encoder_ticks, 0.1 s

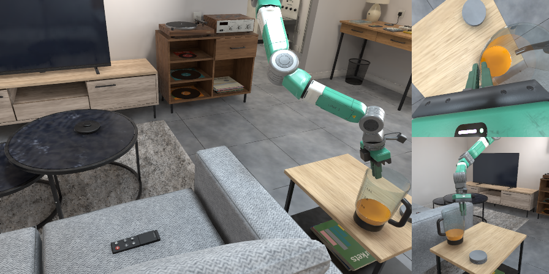R joints -66 51 -84 60 60 -56 -34, -171 584 715, -29 19 -94, 34 94 9, 7. Torso joints 422. Base. Camera 776 1142 1363, -37 -78 -50, -91 40 4
1295,2625,1088,2732,2727,1409,1656,7,422,0,0,2048

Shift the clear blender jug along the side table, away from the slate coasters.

1308,2619,1079,2761,2694,1410,1699,0,422,0,0,2048
